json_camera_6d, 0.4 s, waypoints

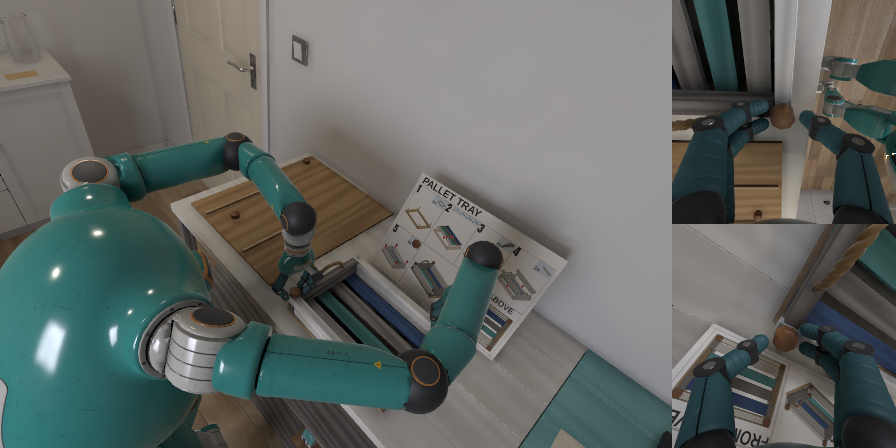R 271 246 946, -9 76 65, -96 -23 14, 34, tips 0 -26 145, 12 25 147, -12 24 146. L -101 164 983, -11 75 65, -75 37 -54, 34, tips 0 26 146, 12 -25 146, -12 -25 147. Base. Camera 1683, 10 -75 -66
{"right": {"position": [0.271, 0.246, 0.946], "rotation": [-0.253, 0.611, -0.750, -0.963, -0.232, 0.136], "gripper": 0.034, "thumb": [0.000, -0.026, 0.145], "index": [0.012, 0.025, 0.147], "middle": [-0.012, 0.024, 0.146]}, "left": {"position": [-0.101, 0.164, 0.983], "rotation": [0.649, 0.550, -0.526, -0.753, 0.368, -0.545], "gripper": 0.034, "thumb": [0.000, 0.026, 0.146], "index": [0.012, -0.025, 0.146], "middle": [-0.012, -0.025, 0.147]}, "base": [0.000, 0.000, 0.000]}

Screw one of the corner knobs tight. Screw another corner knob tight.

{"right": {"position": [0.271, 0.246, 0.947], "rotation": [0.574, 0.571, -0.587, -0.813, 0.316, -0.489], "gripper": 0.034, "thumb": [0.000, -0.026, 0.145], "index": [0.012, 0.025, 0.147], "middle": [-0.012, 0.024, 0.146]}, "left": {"position": [-0.101, 0.164, 0.983], "rotation": [0.994, 0.086, 0.061, -0.010, 0.655, -0.755], "gripper": 0.034, "thumb": [0.000, 0.026, 0.145], "index": [0.012, -0.025, 0.146], "middle": [-0.012, -0.025, 0.146]}, "base": [0.000, 0.000, 0.000]}
